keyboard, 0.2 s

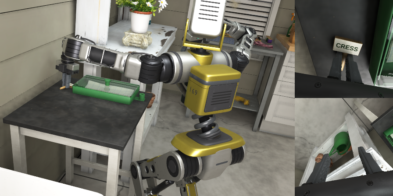R 246 386 1449, -21 95 21, -71 0 -71, 60. L -346 594 1354, -6 99 -9, 88 1 -48, 10. Base. Camera 609, 5 41 91, 99 -12 0

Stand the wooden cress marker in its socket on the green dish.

L> f1 s1 q8 x10
